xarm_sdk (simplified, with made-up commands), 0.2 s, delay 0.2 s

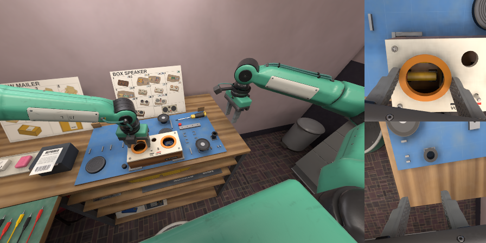R 477 -377 181, 0 -1 -100, 100 -6 0, 46. L 515 50 98, 9 -1 -100, -27 -96 -2, 75. Base. Camera 133 -28 572, 68 -23 -70, -32 -95 0
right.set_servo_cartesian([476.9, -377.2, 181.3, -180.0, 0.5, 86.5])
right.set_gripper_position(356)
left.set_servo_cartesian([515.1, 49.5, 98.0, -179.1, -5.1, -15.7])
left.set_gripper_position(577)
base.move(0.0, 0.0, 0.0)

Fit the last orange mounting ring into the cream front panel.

right.set_servo_cartesian([476.8, -377.0, 181.5, -180.0, 0.5, 86.5])
left.set_servo_cartesian([513.4, 50.3, 95.9, -179.1, -5.2, -15.8])
left.set_gripper_position(501)
